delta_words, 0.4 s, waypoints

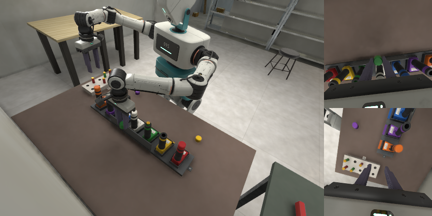R -351 523 824, 0 100 -1, -46 -1 -89, 51. L -131 605 486, 0 100 0, -80 0 60, 32. Base. Camera 747, 7 70 71, 100 -9 0

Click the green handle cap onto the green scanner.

R left 33 up 4 away 97 tipaway 1 cw 18 L right 78 up 57 near 2 tipaway 0 close 32
